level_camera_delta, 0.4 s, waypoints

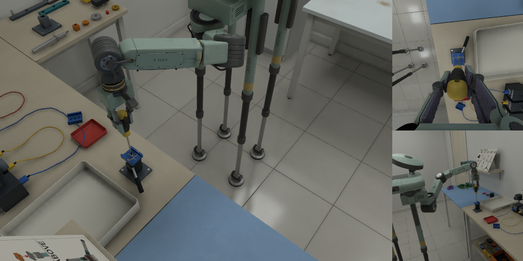R -228 763 682, 0 100 0, -71 0 -70, 31. Base. Camera 1025, -1 76 65, 100 1 0

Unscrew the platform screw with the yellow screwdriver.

R495476502500502500469 B500500500
